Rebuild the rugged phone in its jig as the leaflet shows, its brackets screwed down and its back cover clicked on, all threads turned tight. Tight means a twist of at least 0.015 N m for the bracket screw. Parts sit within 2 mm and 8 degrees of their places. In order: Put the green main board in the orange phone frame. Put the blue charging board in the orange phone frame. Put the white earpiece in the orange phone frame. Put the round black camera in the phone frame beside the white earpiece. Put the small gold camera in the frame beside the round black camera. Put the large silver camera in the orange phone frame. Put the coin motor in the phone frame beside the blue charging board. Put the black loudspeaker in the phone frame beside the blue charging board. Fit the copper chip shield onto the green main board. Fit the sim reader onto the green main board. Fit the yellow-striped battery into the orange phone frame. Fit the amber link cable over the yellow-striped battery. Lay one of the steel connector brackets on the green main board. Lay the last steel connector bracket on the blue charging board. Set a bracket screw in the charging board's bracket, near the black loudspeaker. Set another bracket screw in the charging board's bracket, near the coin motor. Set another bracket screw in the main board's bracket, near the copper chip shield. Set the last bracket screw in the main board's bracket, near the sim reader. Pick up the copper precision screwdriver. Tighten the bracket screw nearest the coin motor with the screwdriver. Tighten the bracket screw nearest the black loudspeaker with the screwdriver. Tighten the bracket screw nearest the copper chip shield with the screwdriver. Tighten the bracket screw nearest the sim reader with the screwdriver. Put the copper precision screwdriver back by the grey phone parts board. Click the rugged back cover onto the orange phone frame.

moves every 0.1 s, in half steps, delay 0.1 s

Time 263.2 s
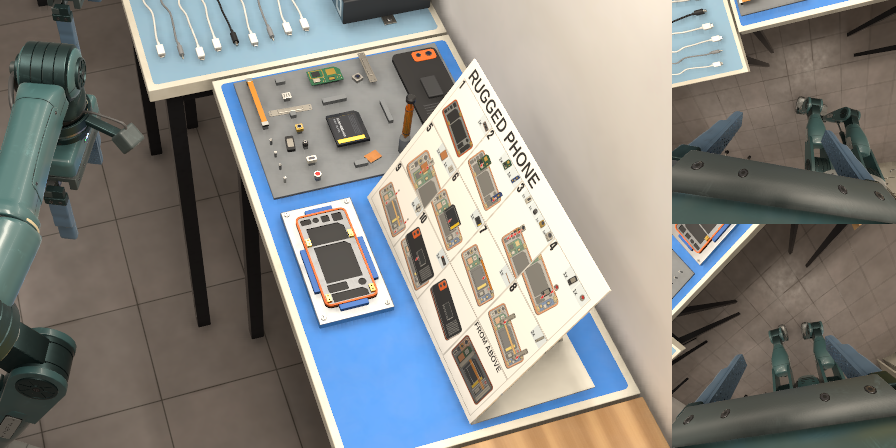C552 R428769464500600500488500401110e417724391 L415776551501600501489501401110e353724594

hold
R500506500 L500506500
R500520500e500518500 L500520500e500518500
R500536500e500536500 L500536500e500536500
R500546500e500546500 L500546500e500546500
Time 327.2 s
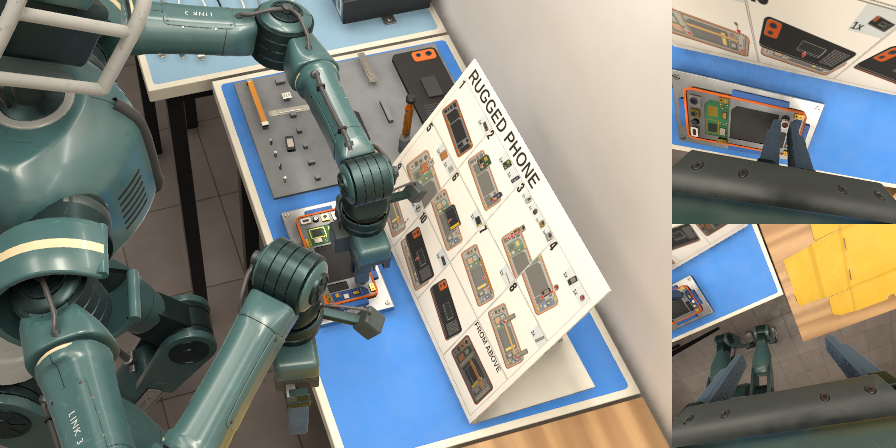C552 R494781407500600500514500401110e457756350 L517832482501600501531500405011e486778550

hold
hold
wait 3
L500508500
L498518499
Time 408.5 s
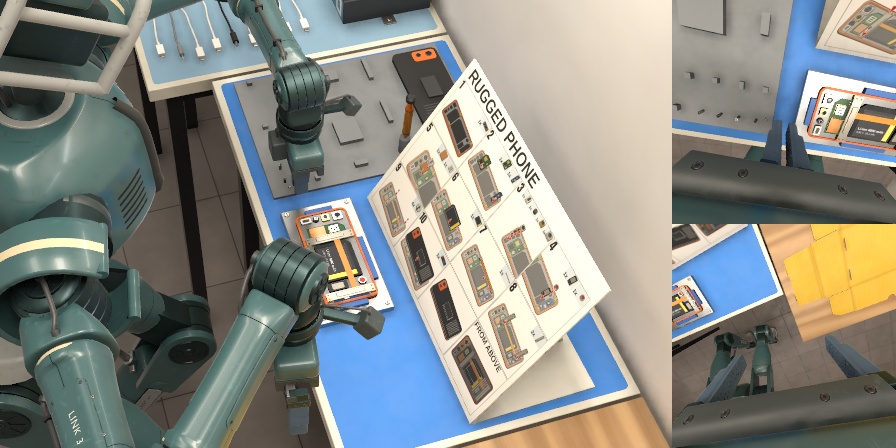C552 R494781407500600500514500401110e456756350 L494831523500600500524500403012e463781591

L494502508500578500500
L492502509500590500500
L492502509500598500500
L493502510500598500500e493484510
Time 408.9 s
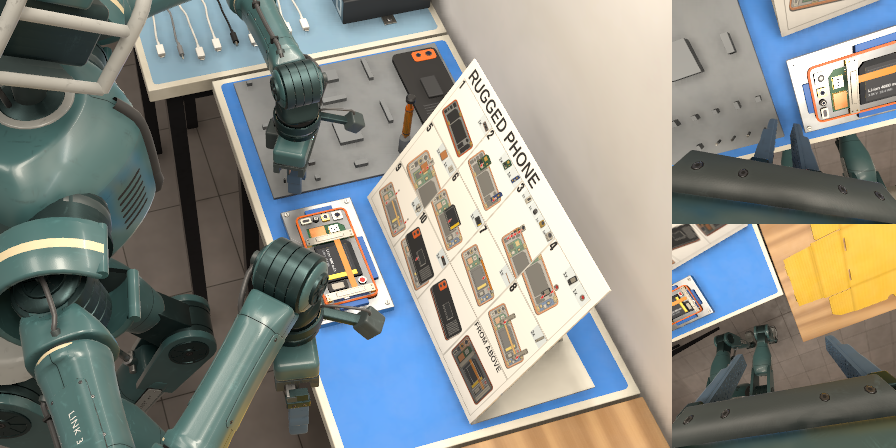C552 R494781407500600500514500401110e456756350 L493831524500600500471500404020e461780592

L493502510500596500500
L492500509500594500500
L492502509500586500500
L493504510500574500500
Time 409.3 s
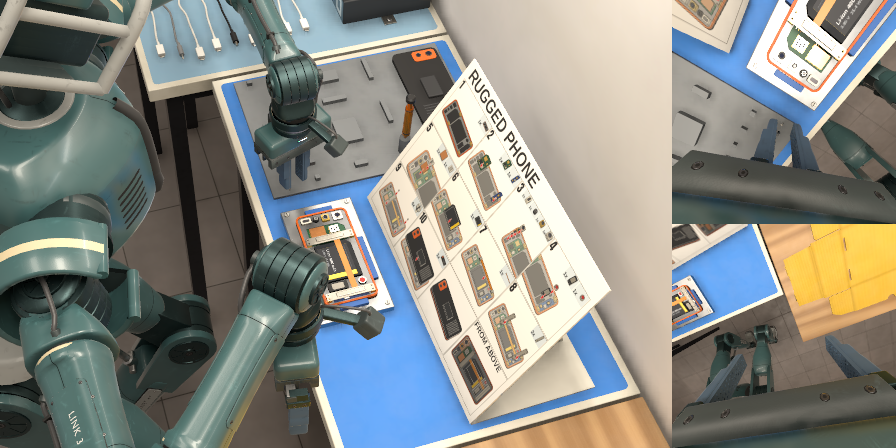C552 R494781407500600500514500401110e456756350 L491831526500600500416501446020e460777594

L497508507500560500500
L498514506500544500500
L498518504500526500500
L499518502
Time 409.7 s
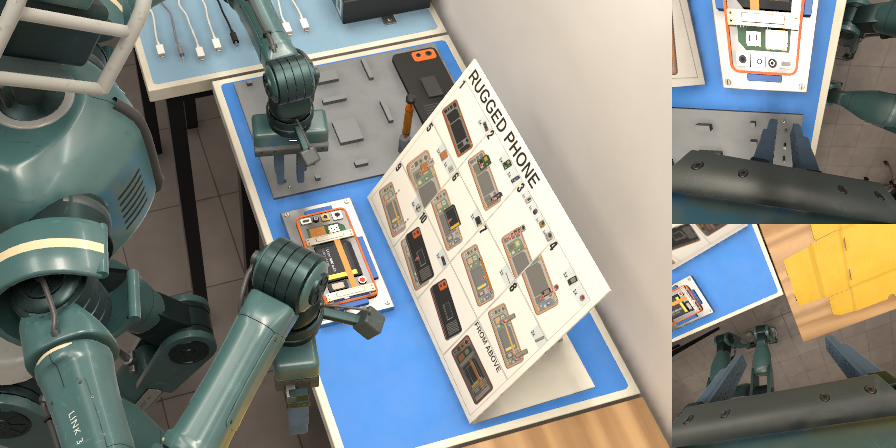C552 R494781407500600500514500401110e456756350 L490833528500600501401500489020e458777596

L500512500500502500500
hold
hold
hold
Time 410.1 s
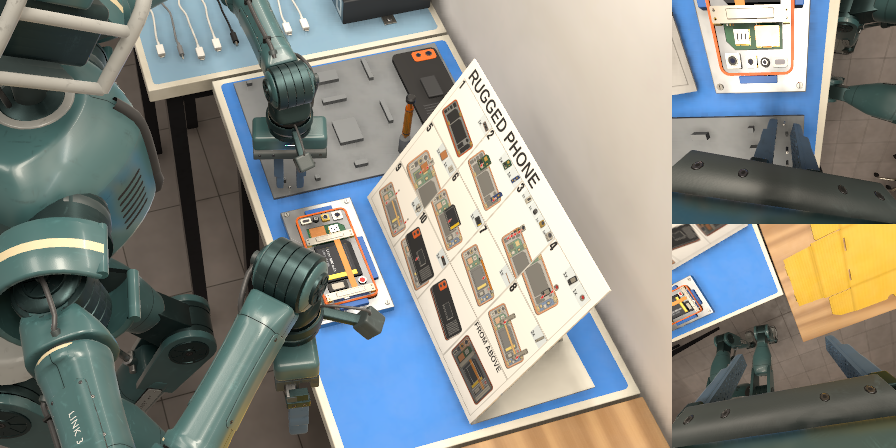C552 R494781407500600500514500401110e456756350 L490836528500600501400500494020e458778596

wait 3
L499506497500506500500
L499514497500512500500
L499516497
L500514500499502497493
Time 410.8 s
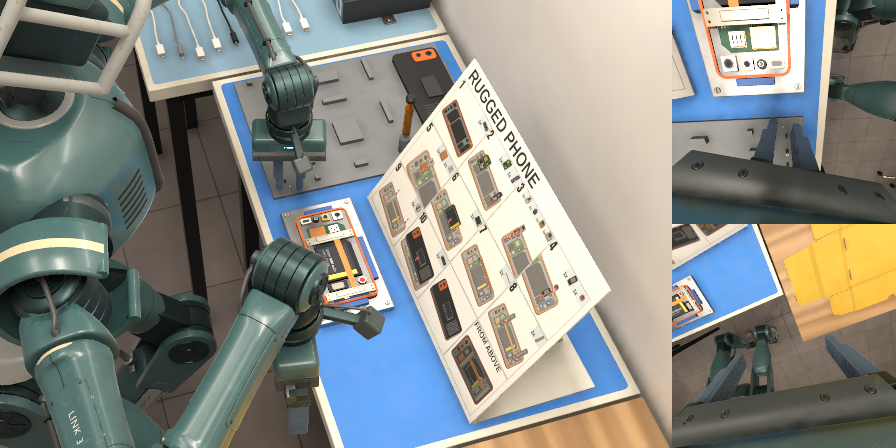C552 R494781407500600500514500401110e456756350 L490837528500600501400500498020e458778595

L500510500
L499506502500500500500
L500502500
hold
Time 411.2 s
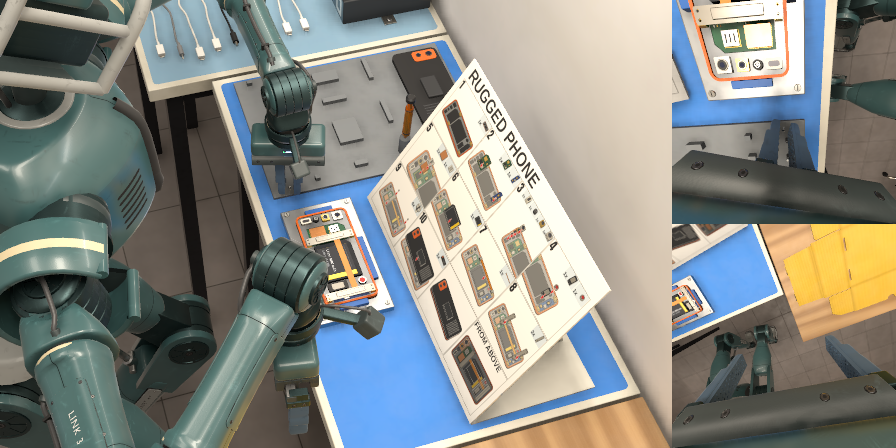C552 R494781407500600500514500401110e456756350 L490839528501600500400501499013e458779596

hold
hold
hold
hold
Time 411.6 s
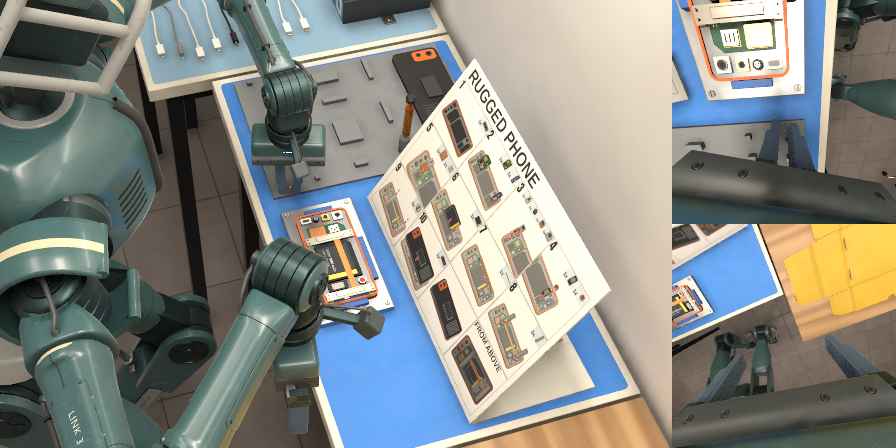C552 R494781407500600500514500401110e456756350 L490839528501600500400501499013e458779595

hold
hold
L500502500
hold
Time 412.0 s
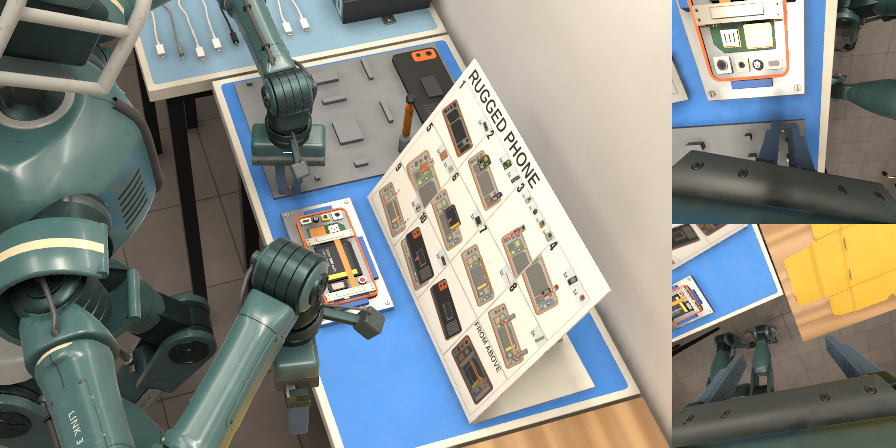C552 R494781407500600500514500401110e456756350 L490839528501600500400501499013e458779595

hold
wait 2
L500502500500500500487
hold
hold
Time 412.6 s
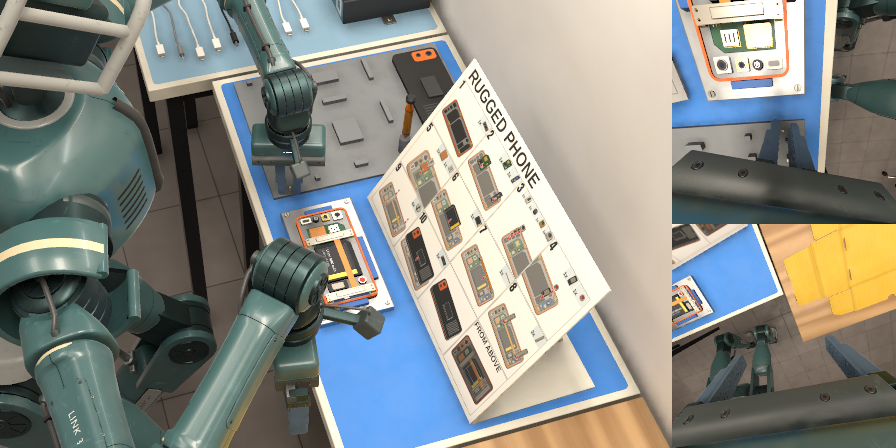C552 R494781407500600500514500401110e456756350 L490839528501600500400501499013e458779595

hold
hold
hold
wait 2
L500490500
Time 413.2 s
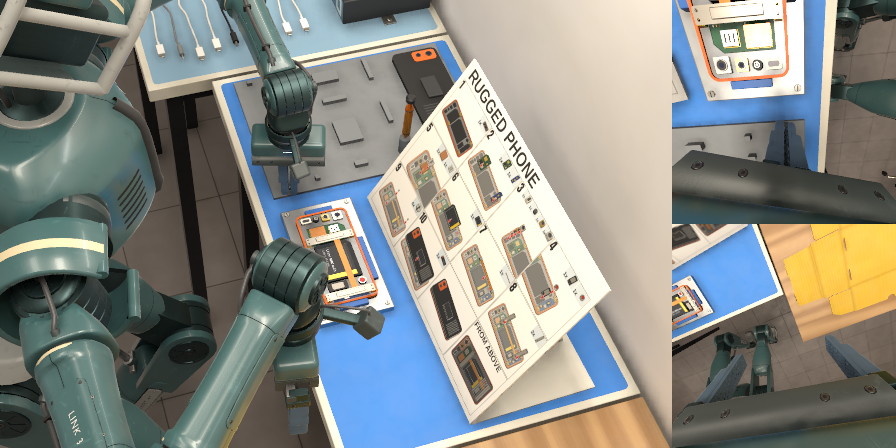C552 R494781407500600500514500401110e456756350 L490839528501600500400501499003e458779595

L500476500500502500500
L501464503500518500500e503476503
L502462505500538500500e502470505
L503476508500562500500
